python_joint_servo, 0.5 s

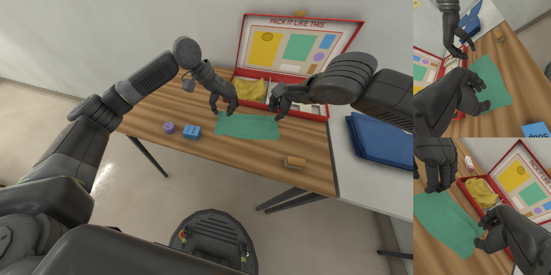R joints 99 45 -84 113 63 -72 54, 527 -119 96, 1 0 -100, 95 31 1, 27, tips 15 26 124, 21 68 126, 4 68 126, -13 68 121, -28 71 109. L joints 81 34 -59 96 92 -77 -25, 506 61 86, 0 0 -100, -14 99 0, 28, tips 15 -25 125, 21 -69 126, 4 -69 126, -13 -69 122, -28 -71 109. Torso joints 185. Base. Camera 148 19 455, 53 16 -83, 24 -97 -4
right.servo_j([1.736, 0.779, -1.464, 1.980, 1.101, -1.264, 0.944])
right.gripper.move(0.027)
right.move_thumb(0.015, 0.026, 0.124)
right.move_index(0.021, 0.068, 0.126)
right.move_middle(0.004, 0.068, 0.126)
right.move_ring(-0.013, 0.068, 0.121)
right.move_little(-0.028, 0.071, 0.109)
left.servo_j([1.413, 0.587, -1.038, 1.673, 1.606, -1.350, -0.443])
left.gripper.move(0.028)
left.move_thumb(0.015, -0.025, 0.125)
left.move_index(0.021, -0.069, 0.126)
left.move_middle(0.004, -0.069, 0.126)
left.move_ring(-0.013, -0.069, 0.122)
left.move_little(-0.028, -0.071, 0.109)
torso.move(0.185)
base.move(0.000, 0.000, 0.000)

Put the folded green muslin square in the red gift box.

right.servo_j([1.726, 0.797, -1.456, 1.810, 1.350, -1.065, 0.397])
right.gripper.move(0.028)
right.move_ring(-0.013, 0.069, 0.121)
left.servo_j([1.400, 0.550, -1.054, 1.706, 1.606, -1.339, -0.452])
left.gripper.move(0.029)
left.move_index(0.021, -0.068, 0.126)
left.move_middle(0.004, -0.068, 0.126)
left.move_little(-0.028, -0.070, 0.109)
